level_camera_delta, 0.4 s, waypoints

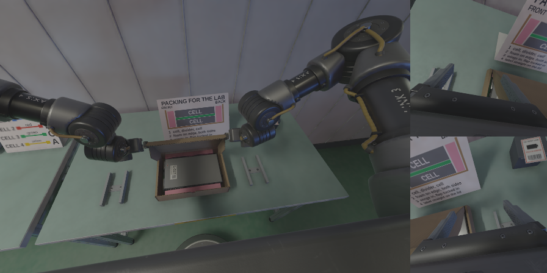R 141 505 408, -5 81 58, 100 -1 9, 106. L -282 504 350, -11 82 57, 98 0 19, 107. Camera 703, 0 78 63, 100 0 0

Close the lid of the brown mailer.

R491524466482493507504 L516525469484507487503
